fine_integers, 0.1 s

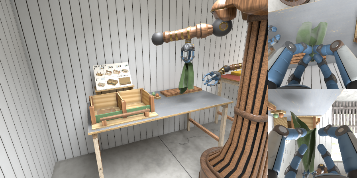R 489 -56 219, 2 91 -42, -70 31 64, 49, tips 0 -34 179, 35 0 179, 0 35 179, -34 0 179. L 509 186 468, 0 0 -100, -55 83 0, 8, tips 0 14 173, 12 0 172, -1 -14 173, -13 1 173. Base. Camera -776 1164 683, 91 -28 -30, -31 -95 -7
48919,-5552,21879,-8787,21770,13744,4950,0,-3448,17882,3471,-27,17866,-20,3461,17878,-3444,5,17903,50875,18588,46825,9057,-30038,56,822,0,1429,17344,1201,11,17214,-112,-1353,17286,-1278,113,17267,0,0,0

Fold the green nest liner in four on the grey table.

48290,-2824,22779,-8766,21747,13758,4908,0,-3448,17878,3480,-28,17861,-20,3469,17874,-3454,6,17898,50873,18575,46854,9067,-30037,57,0,0,-470,16044,-1565,41,15104,0,1557,15055,1601,-47,15042,5,-1,-2
